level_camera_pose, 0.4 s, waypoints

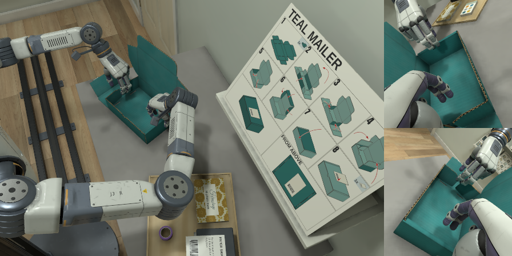R -116 1006 710, -2 100 3, -70 -4 71, 51, tips 15 14 124, 24 80 125, 6 80 125, -10 42 65, -22 39 58. L -288 1014 866, -4 100 -7, -82 1 58, 50, tips 15 -15 124, 24 -79 126, 6 -80 125, -10 -41 64, -21 -39 58. Base. Camera 1096, 0 83 55, 100 0 0
R471752428498600503430496571051t500500500i500500500m500500500r500500500l500500500 L428754467496600493418501558050t500500500i500500500m500500500r500500500l500500500 B500500500

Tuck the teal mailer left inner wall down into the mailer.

R459748437500600501442499582096t500474499i500525499m500526500r500499501l500500501 L421747475520595475426531560096t500527499i500473499m500473500r500501502l500500502
